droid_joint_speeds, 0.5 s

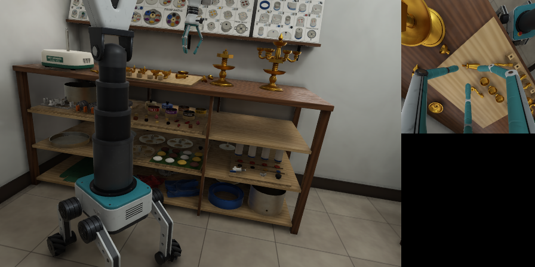R joints 17 139 -76 111 -37 40 82, 177 -618 974, 2 3 -100, 64 77 3, 54, tips 0 -35 199, 29 17 199, -28 16 199. Torso joints 372. Base. Camera -877 544 1016, 58 -75 -33, -76 -64 10

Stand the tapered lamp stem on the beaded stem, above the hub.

[-0.26, -0.36, 0.04, -0.07, -0.04, -0.34, 0.18, 0.66, 0.000, 0.000, 0.000, 0.000, 0.000, 0.000, 0.000, 0.000, 0.000, 0.000, 0.000, 0.000, 0.000]
